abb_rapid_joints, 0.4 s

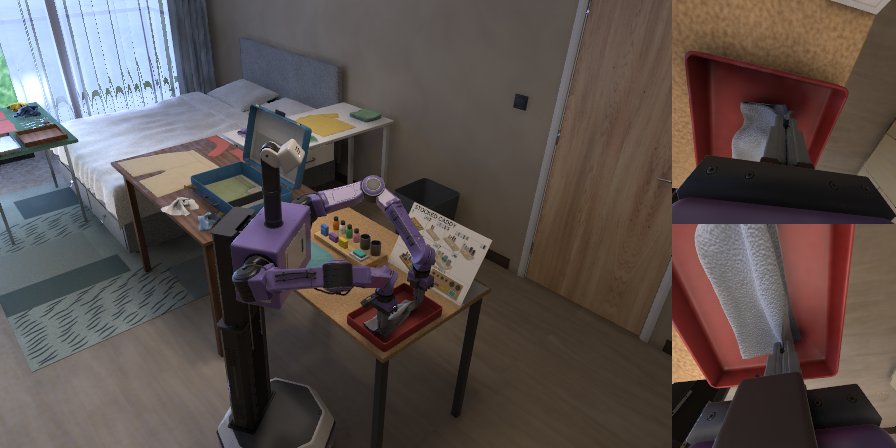R joints 108 0 53 88 -48 -67 32, 451 44 877, -1 -1 -100, 87 -50 0, 4. L joints 110 32 46 86 -49 -70 -60, 560 211 893, 0 0 -100, 86 -51 0, 6. Torso joints 775. Base. Camera 714 -1452 2207, -25 82 -51, 96 29 1
T_ROB_R: MoveAbsJ [107.9,-0.1,53.4,87.8,-48.1,-66.5,32.4], vmax, fine, tool0;
T_ROB_R: g_MoveTo 3.9;
T_ROB_L: MoveAbsJ [110.2,32.2,45.8,85.9,-48.5,-70.5,-60.2], vmax, fine, tool0;
T_ROB_L: g_MoveTo 5.9;
Set_torso [774.7];
Set_base [0.0,0.0,0.0];

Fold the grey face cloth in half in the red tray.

T_ROB_R: MoveAbsJ [105.8,-0.8,52.1,84.8,-48.7,-65.5,31.9], vmax, fine, tool0;
T_ROB_R: g_MoveTo 1.1;
T_ROB_L: MoveAbsJ [104.8,28.3,46.9,77.8,-47.8,-69.5,-64.5], vmax, fine, tool0;
T_ROB_L: g_MoveTo 4.6;
